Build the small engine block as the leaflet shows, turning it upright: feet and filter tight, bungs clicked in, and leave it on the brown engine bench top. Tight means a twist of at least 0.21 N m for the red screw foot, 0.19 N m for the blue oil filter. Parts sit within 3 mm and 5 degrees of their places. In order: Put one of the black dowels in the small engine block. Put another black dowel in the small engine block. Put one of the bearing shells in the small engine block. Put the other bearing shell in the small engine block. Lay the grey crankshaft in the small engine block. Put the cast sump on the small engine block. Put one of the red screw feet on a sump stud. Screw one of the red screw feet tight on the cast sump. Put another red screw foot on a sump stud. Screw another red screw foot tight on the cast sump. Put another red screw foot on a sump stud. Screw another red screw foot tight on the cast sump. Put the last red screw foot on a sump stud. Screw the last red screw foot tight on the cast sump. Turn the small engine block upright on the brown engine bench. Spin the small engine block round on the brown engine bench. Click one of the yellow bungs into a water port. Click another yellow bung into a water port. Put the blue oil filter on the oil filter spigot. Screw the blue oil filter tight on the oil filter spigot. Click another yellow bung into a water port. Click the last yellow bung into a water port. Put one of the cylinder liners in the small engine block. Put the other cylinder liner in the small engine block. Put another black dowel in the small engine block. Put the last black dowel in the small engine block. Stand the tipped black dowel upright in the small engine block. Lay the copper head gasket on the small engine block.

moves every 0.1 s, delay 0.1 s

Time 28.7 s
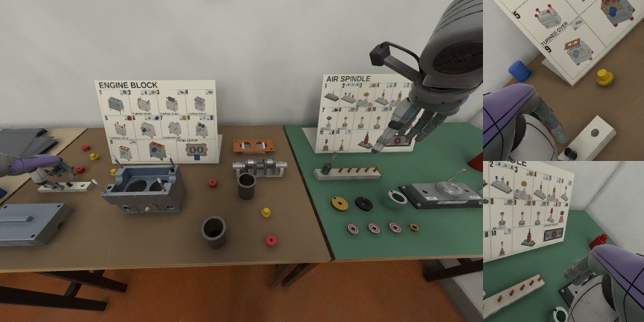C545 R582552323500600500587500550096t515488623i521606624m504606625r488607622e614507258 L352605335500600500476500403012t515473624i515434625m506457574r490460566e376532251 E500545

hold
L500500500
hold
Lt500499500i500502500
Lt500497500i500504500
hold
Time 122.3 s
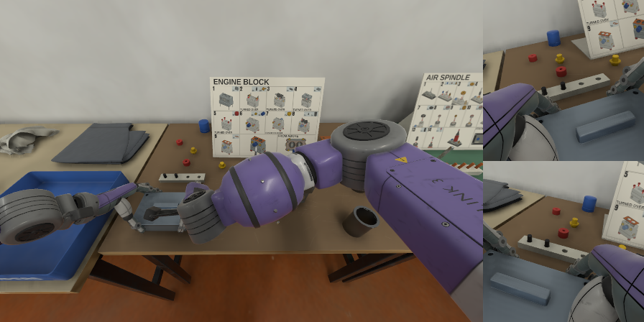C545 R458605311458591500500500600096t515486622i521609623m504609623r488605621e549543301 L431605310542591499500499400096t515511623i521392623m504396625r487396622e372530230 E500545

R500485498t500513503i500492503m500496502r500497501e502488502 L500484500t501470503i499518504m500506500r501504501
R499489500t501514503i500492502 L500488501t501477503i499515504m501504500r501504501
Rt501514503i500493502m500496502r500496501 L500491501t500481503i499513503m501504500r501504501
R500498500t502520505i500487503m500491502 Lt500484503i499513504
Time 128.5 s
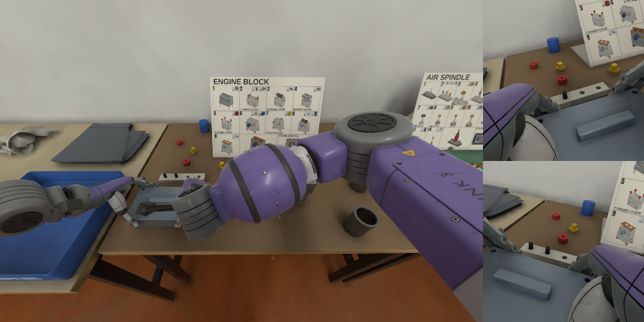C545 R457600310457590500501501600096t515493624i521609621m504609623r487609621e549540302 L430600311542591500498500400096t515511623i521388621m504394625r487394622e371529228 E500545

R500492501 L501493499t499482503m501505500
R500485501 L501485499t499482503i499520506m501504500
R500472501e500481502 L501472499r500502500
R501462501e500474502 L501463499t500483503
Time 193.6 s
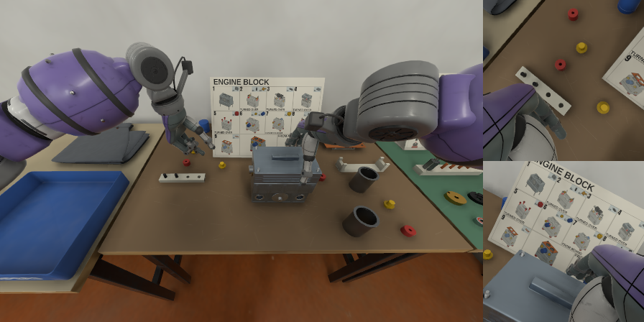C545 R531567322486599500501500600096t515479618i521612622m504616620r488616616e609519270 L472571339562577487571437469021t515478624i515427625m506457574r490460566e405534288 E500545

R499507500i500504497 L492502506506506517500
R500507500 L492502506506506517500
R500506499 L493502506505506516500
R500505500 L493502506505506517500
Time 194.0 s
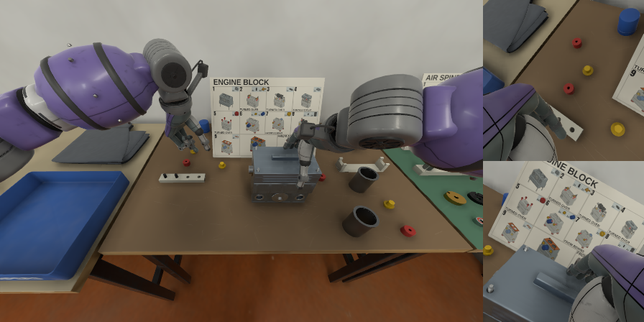C545 R530570322486599500501500600096t515479618i521612622m504616620r488616616e609520271 L468573342543590489580457459021t515478624i515427625m506457574r490460566e407531291 E500545

R500504500i501504497 L492502506506506517500e508485505
R500503500i501504497 L492502506506506517500e509481505
R500503500 L492502506506506516500e508485504
R500504500i500504497 L493503506505506516500e510488505
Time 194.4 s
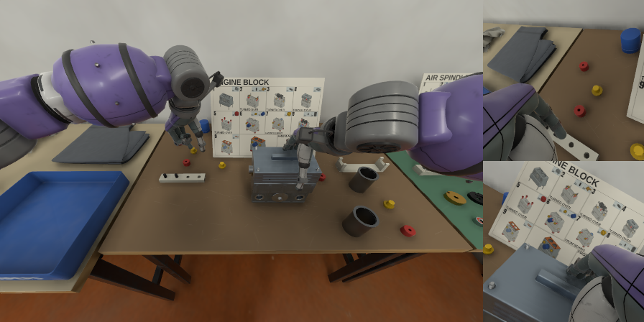C545 R530571322486599501501499600096t515479618i521612622m504616620r488616616e609521271 L464574344519598494584481449021t515478624i515427625m506457574r490460566e412526293 E500545

R500505500i500504497m500499501 L494503505504505514500e509488504
R500505500i500504497 L496502503503503510500e508490503
R500505500i500504497 L498501503502502506500e505495502
Ri500504497 L499502502501501502500
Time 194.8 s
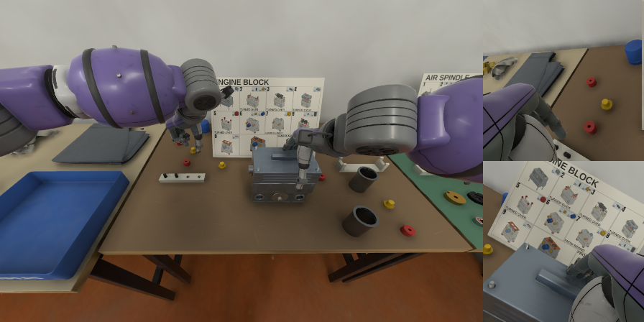C545 R530572323486599502501498600096t515479618i521612621m504616620r488616616e609522271 L461575346501600499582499443021t515478624i515427625m506457574r490460566e415521295 E500545

Ri500504497m500499501
R500505500497499500500i500504497
Ri500504497 L500500500
Ri500503497m500499502
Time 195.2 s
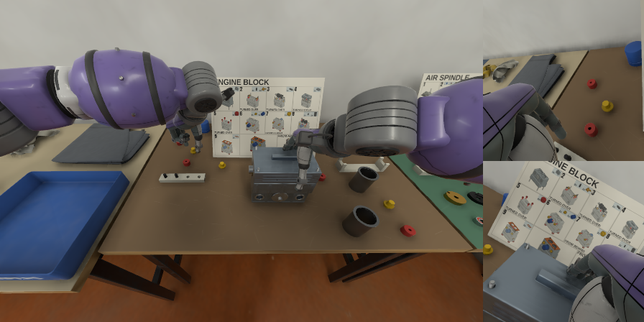C545 R530572323487599503500497600096t515479618i521612621m504616619r488616616e609522271 L460575347500600500582500442021t515478624i515427625m506457574r490460566e416520295 E500545

Ri501503497m500499502
Ri501504497
Ri501504497
R500505500i500504497
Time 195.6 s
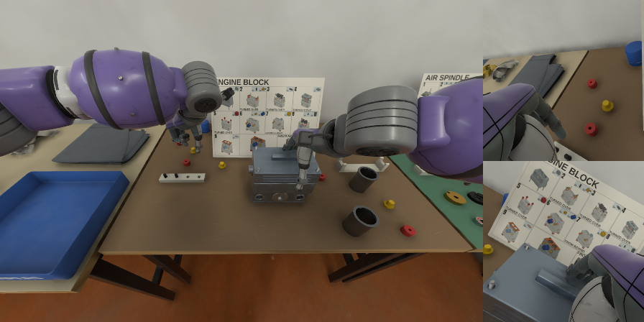C545 R530572323487599503500497600096t515479618i521612622m504615620r488616616e609522271 L460575346500600500582500442021t515478624i515427625m506457574r490460566e415520295 E500545

Ri500504497
Ri500504497
Ri500504497
Ri500504497
Ri500504497
Ri500504497
Ri500504497
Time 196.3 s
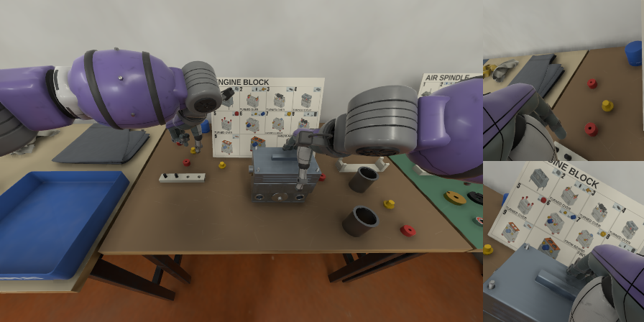C545 R530572323487599503500497600096t515479618i521612621m504615620r488616616e609522271 L460575346500600500582500442021t515478624i515427625m506457574r490460566e415520295 E500545

Ri500504497
Ri501503497
Rt500502501i501501499m500497503r500499501
Ri500501499
R500504500t500501501i500502498
R500502500i500503497m500497502
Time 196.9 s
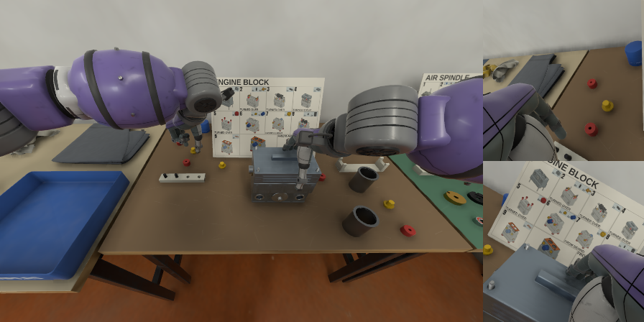C545 R530571323487599503500497600096t515480619i521610622m504615621r488615617e609522271 L460575346500600500582500442021t515478624i515427625m506457574r490460566e415520295 E500545

R500498500
R500489500i500502498
R500480499m500497501
R500474500m500500499
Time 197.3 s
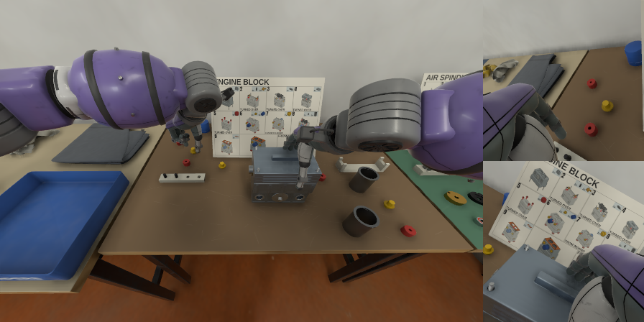C545 R530568322486599501500499600096t515480619i521613620m504612623r488615617e609519271 L460575346500600500582500442021t515478624i515427625m506457574r490460566e415520295 E500545

R500474500m500501498
R500480500
R500487500e499491499
R500494500m500501500
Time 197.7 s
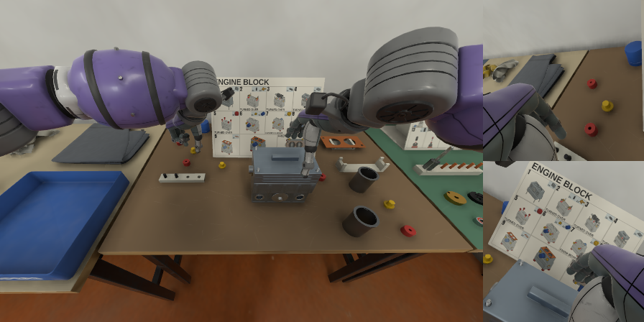C545 R530559322486599500500500600096t515480619i521613620m504613621r488615617e608517271 L460575346500600500582500442021t515478624i515427625m506457574r490460566e415520295 E500545

hold
hold
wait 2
Lt500503501i501496501m500500503
Lt500513502i501488501m499497519
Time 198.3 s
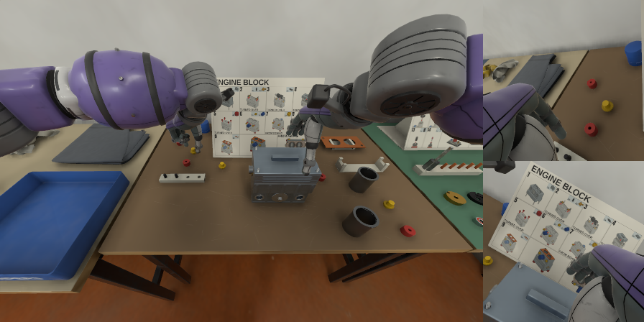C545 R530558322486599500500500600096t515480619i521613620m504614621r488615617e608515270 L460575346500600500582500442022t515479624i515426626m506457575r490460566e415520295 E500545

Lt500524501i503479501m498476542
Lt500527499i507473498m498453546
Lt500522497i504480498m499441531
Li506488498m502464511
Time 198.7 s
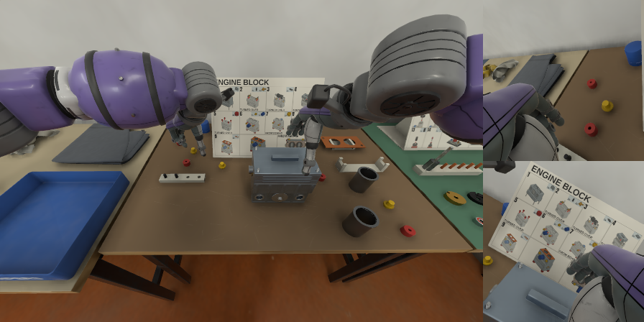C545 R530558322486599500500500600096t515480619i521613620m504614621r488615617e608515270 L460575346500600500582500442085t515506624i521398625m504415625r490460566e415520295 E500545

Li503496499m502479500
hold
Lt500501500
hold
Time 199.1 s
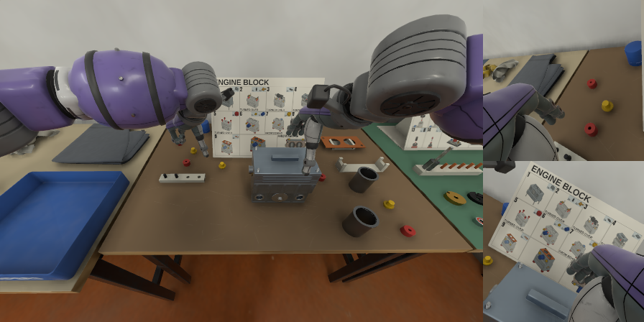C545 R530558322486599500500500600096t515480619i521613620m504614621r488615617e608515270 L460575346500600500582500442096t515512623i523396625m506395625r490460566e415520295 E500545

hold
R506499503 L497504503500502500500t500489501i500504500m500506500
R515498506500500499500 L493509507500505500500t500484501i500510500m500512500
R528497511500501498500 L487517513500509500500t500485501i500510500m500513500
R538495515500500497500 L483524518500513500500t500487500m500513500
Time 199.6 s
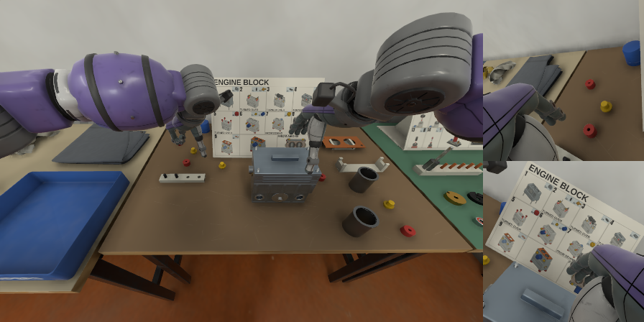C545 R535558324487599500500500600096t515480619i521613620m504614621r488615617e611516267 L458578349500600500579500438081t515500624i523405627m506403625r490460566e413522294 E500545

R546494517500500496500 L479530522500516500500t500487500i500507499m500513500
R548495518500500495500 L478531523501517500500t500487500i500511500m500512500
R549495519500500495500 L477530523501517500500t500495500i500511500m500511500
R549494518500500496500e508501483 L479527521501515500500t500497500i500510500m500505500e489509493
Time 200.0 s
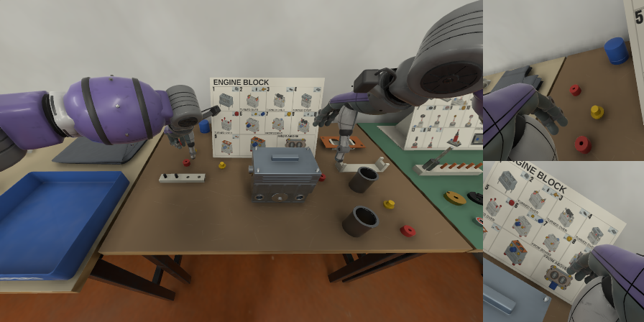C545 R554555331493600500500500600096t515480619i521613620m504614621r488615617e616519258 L450590358500600499562500422053t515485624i523416626m506418625r490460566e407529291 E500545

R548494518500500496500e506501487 L485520515501512500500t500498500i500505500m500504500
R544495516501500496500e504500490 L490512510501508500500t500501500i501500500m501500500
R533497512501500497500 L495505505t501493499i500503499m500505499r500500499
R521497508500500498500 Lt500499500i500502500m500501500r500500501
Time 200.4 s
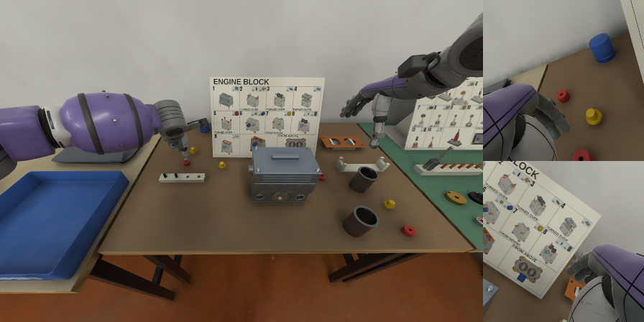C545 R572553338498600500500500600096t515480619i521613620m504614621r488615617e618519254 L444597363500600500550500414046t515484624i523422626m506423625r490460566e405530289 E500545

R510499504 L500501500t500495500i500504500m500502500r501500500
R502500501500501499500 Lt500502501i500500501m500499501r500500501
R500500500
Lt500502500i500499500
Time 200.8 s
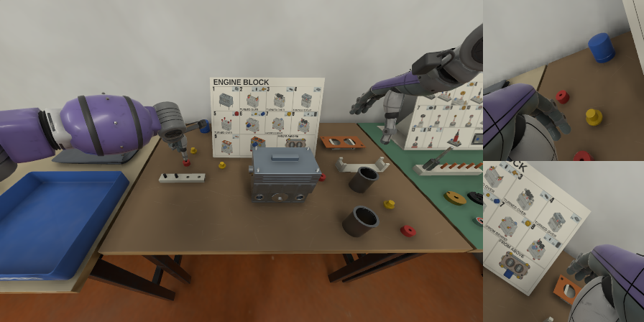C545 R578553340500600500500500600096t515480619i521613620m504614621r488615617e618519253 L444598364500600500550500413041t515480624i524425626m506424625r490460566e405530289 E500545

hold
hold
L500503500
L500507500
L500513500499500499500
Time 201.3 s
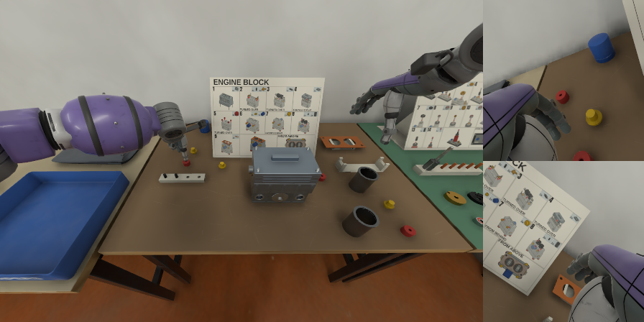C545 R578553340500600500500500600096t515480619i521613620m504614621r488615617e618519253 L444598364500600500550500413044t515482624i524424626m506424625r490460566e405530289 E500545

L500517500
L500519500
L500518500
L500514500
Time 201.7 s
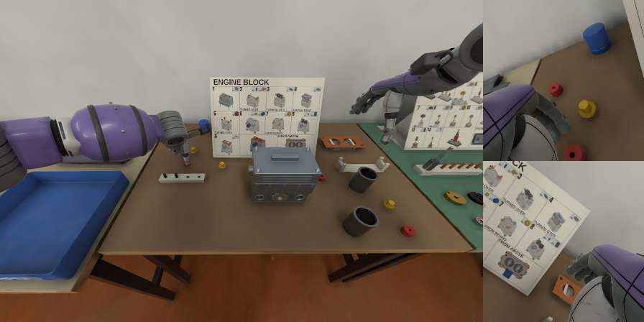C545 R578553340500600500500500600096t515480619i521613620m504614621r488615617e618519253 L444605364501600499550499413044t515482624i524424626m506424625r490460566e406534289 E500545

L500509500
hold
hold
hold
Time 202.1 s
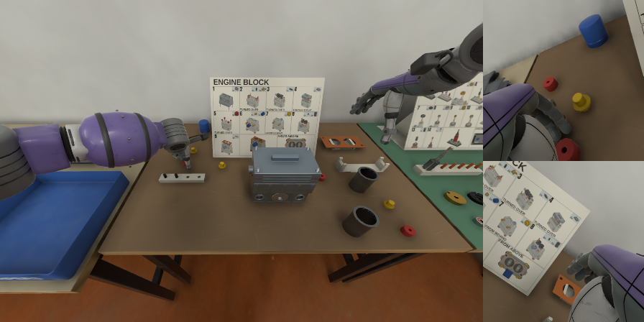C545 R578553340500600500500500600096t515480619i521613620m504614621r488615617e618519253 L444609364501600500550499413044t515482624i524424626m506424625r490460566e407536290 E500545

Lt500495500i500506500m500505500
hold
Lt500495500m500505500
Lt500496500i500506500m500505500
Lt500496500i500506500m500505500
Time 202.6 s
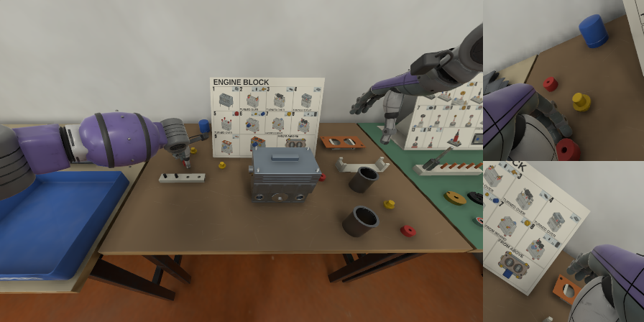C545 R578553340500600500500500600096t515480619i521613620m504614621r488615617e618519253 L444609364501600500550499413034t515478624i524429626m506429625r490460566e407536290 E500545

Lt500496500i500506500m500505500
Lt500496500i500506500m500505500
Lt500496500i500506500m500505500
Lt499500500i500501500m500505500
